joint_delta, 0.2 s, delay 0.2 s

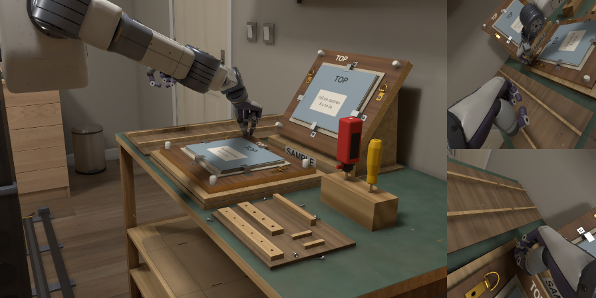R joints 64 -8 -83 41 42 -43 32, 676 137 67, 7 -2 -100, 86 50 5, 4, tips 12 37 123, 25 53 124, 4 60 126, -10 43 56, -22 42 51. L joints 9 80 -20 125 67 -51 15, 451 321 203, 0 0 -100, -90 43 0, 5, tips 18 -33 106, 18 -61 108, 6 -43 74, -10 -40 66, -21 -39 60. Torso joints 819. Base. Camera -79 -1205 493, 42 85 -30, 89 -45 0

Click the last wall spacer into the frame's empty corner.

R501499502497503500496507t500496501i501505501m499505501r500500500l500500500 L500498499500498499500501t500500500i500500500m500499500r500500500l500500500 B500500500
